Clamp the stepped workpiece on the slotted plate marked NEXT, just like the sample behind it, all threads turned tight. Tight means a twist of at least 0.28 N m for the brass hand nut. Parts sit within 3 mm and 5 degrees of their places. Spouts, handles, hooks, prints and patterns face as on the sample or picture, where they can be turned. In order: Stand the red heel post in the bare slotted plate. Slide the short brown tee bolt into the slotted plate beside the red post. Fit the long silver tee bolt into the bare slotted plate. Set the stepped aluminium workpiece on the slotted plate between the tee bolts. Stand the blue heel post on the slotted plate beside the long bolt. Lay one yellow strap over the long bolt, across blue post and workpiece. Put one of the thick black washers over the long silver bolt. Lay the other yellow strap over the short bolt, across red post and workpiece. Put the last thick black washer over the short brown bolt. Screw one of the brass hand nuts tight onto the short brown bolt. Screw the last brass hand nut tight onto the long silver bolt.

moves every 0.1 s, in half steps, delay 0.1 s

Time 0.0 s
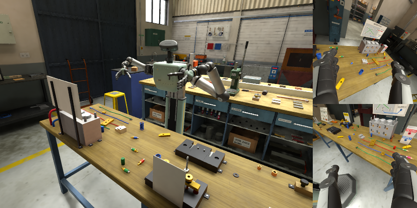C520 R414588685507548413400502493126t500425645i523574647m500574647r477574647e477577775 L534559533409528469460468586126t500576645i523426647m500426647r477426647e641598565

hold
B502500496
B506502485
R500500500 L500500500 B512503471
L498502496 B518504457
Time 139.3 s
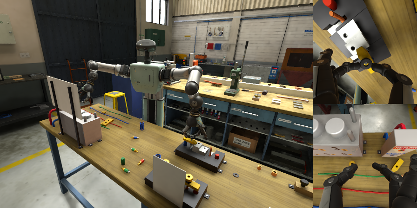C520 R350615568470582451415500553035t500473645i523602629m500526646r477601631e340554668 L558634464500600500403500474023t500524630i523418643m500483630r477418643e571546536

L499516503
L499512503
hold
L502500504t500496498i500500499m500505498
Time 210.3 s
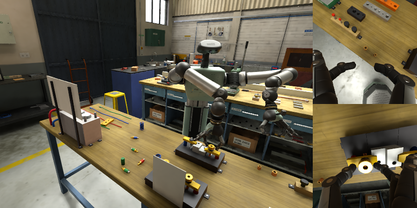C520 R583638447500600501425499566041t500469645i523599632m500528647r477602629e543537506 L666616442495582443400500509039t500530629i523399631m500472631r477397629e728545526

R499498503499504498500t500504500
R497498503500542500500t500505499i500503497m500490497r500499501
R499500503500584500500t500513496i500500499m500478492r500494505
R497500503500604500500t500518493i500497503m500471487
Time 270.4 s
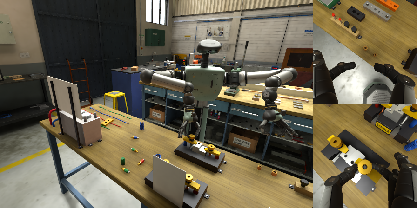C520 R559633467506582443401498487028t500476644i523577645m500522646r477577645e486552521 L666616442495582443400500509039t500530629i523399631m500472631r477397629e728545526

R499502503t500515495m500477492
Rt500505499m500492498
Rt500499500m500499500
Rm500500499
Rt500499500m500500499
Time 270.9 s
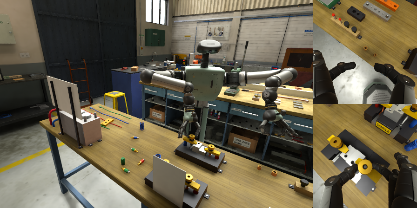C520 R559633467506582443401498487031t500475644i523577645m500524647r477577645e486552521 L666616442495582443400500509039t500530629i523399631m500472631r477397629e728545526

Rt500499500
Rt500497500m500502500
Rt500492500i500508496m500507500r500508496
Rt500492500i500514492m500509500r500516491
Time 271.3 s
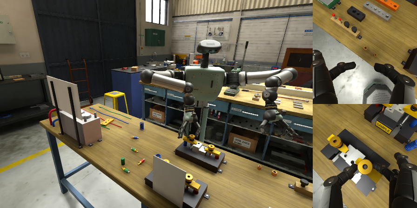C520 R559633467506582443401498487035t500473644i523577645m500526646r477577645e486552521 L666616442495582443400500509039t500530629i523399631m500472631r477397629e728545526

Ri500514492m500506500r500517490
Ri500513492r500516489
Ri500510493m500500501
R499496503i500508494r500507494
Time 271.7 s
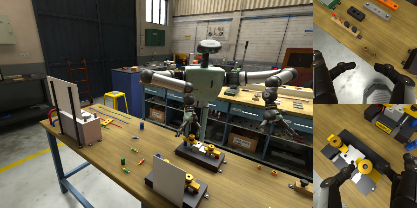C520 R559633467506582443401498487049t500466644i523594636m500533646r477597634e486552521 L666616442495582443400500509039t500530629i523399631m500472631r477397629e728545526

R499484503504500500500i500507495r500504497
R501472502509500501500t500498501i500505496m500501500
R502464499518500501500r500501499e517454500
R500460500529500503500e527438498
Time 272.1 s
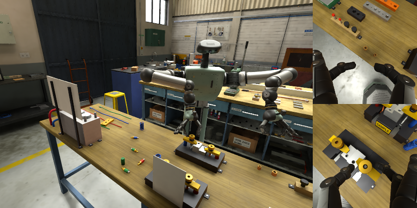C520 R559629467505585447401498487050t500465645i523602630m500533647r477602629e487550521 L666616442495582443400500509039t500530629i523399631m500472631r477397629e728545526

R501464497534500504500e533442495
R501474497536500503500e539450490
R499490498536502503500e546460486
R500504500536500503500e551470481
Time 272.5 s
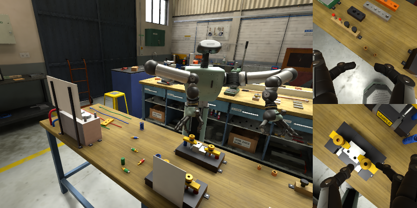C520 R559623466503596470401499487052t500464645i523602629m500534647r477602629e494537521 L666616442495582443400500509039t500530629i523399631m500472631r477397629e728545526

R502516499533500502500
R502522499527500502500e544500476
R498522501520500502500e538496482
R498512501513500501500e530494488
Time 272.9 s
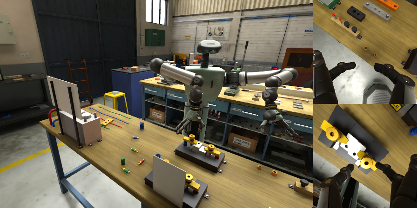C520 R560627466501600493401500487052t500464645i523602629m500534647r477602629e503533516 L666616442495582443400500509039t500530629i523399631m500472631r477397629e728545526

R499506503509500501500
R499504503504500500500
R498504501503500501500
R496502502
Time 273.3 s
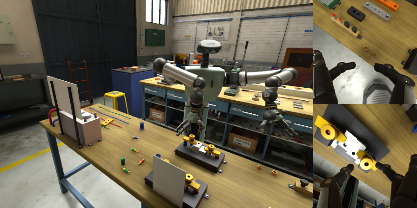C520 R560629466500600499401500487052t500464645i523602629m500534647r477602629e508532514 L666616442495582443400500509039t500530629i523399631m500472631r477397629e728545526

R497500503502500499500
hold
R499500503
hold
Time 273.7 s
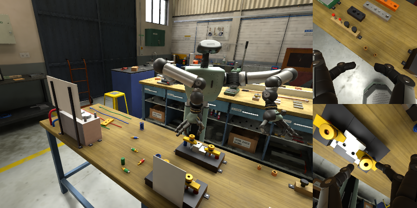C520 R559629466500600501401500487052t500464645i523602629m500534647r477602629e508533514 L666616442495582443400500509039t500530629i523399631m500472631r477397629e728545526

hold
R499498503
R499500503t500502500m500498500
R496506502t500505499i500498502m500492499r500498502
R494510502498500501500t500502500i500501500m500498500r500501500
R494512500m500501500
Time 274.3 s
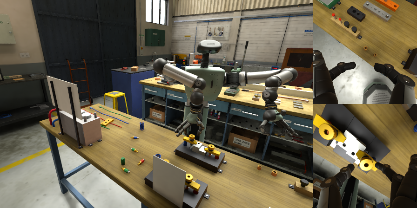C520 R559630466500600501401500487048t500465645i523602629m500532647r477602629e508533514 L666616442495582443400500509039t500530629i523399631m500472631r477397629e728545526

R496508502
R496504502
hold
hold
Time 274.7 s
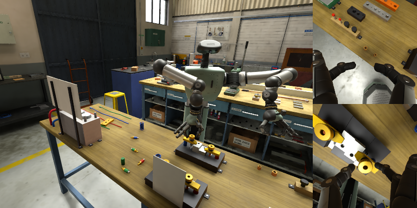C520 R559632465500600500401500487048t500466645i523602630m500532647r477603629e508534514 L666616442495582443400500509039t500530629i523399631m500472631r477397629e728545526

Rt500504500i500501499m500496500
Rt500508500m500493500
R499498503t500510500m500490500
Rt500502500m500498500
Rt500507498i500500499m500490497r500498502
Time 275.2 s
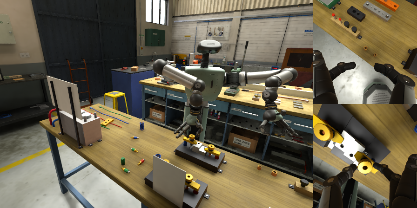C520 R559632465500600500401500487036t500472645i523601630m500526647r477603629e508534514 L666616442495582443400500509039t500530629i523399631m500472631r477397629e728545526

Rt500513495i500497502m500480493r500495504
Rt500522492i500495504m500469487r500494505
Ri500495504r500494505
Rt500521492i500496503m500471487r500494505
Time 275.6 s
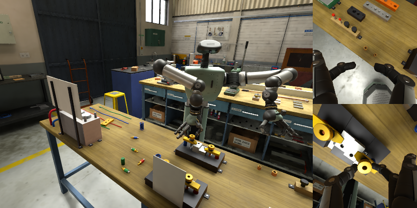C520 R559632465500600500401500487029t500475644i523595635m500522646r477599633e508534513 L666616442495582443400500509039t500530629i523399631m500472631r477397629e728545526

R499500503i500497502r500494505
Ri500498501m500470487r500493505
hold
hold
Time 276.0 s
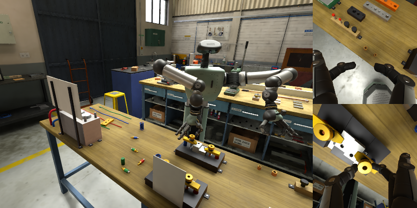C520 R559633465500600500401500487028t500476644i523588641m500522646r477592638e508534513 L666616442495582443400500509039t500530629i523399631m500472631r477397629e728545526

R497500503499544498500t500518494i500503498m500474490r500497502
R497500503499586498500t500516495m500476491r500497502e497514497
R499500503499600498500t500514495m500478492e504502498
R499500503500602500500t500513496i500503498m500480493
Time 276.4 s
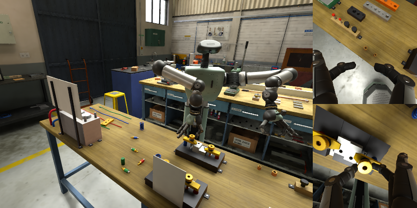C520 R559633466500600500402500519029t500476644i523586642m500522646r477588641e507536513 L666616442495582443400500509039t500530629i523399631m500472631r477397629e728545526

R499500503499602498500e506498498
R497500503499602498500m500481494
R497500503499602498500t500512497e504500498
R498500501499602498500m500482494e504500498
